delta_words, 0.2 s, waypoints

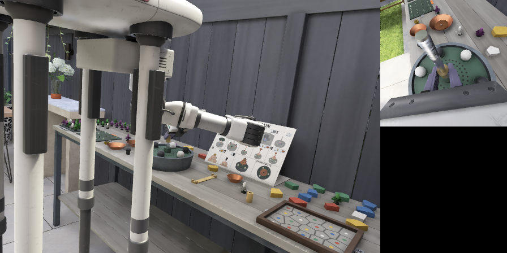R -80 304 1348, -45 67 58, 79 0 61, 23. Base. Camera 446, 2 17 98, 99 -11 0

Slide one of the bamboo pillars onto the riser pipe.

R down 22 near 1 tipaway 0 close 23 B500500500
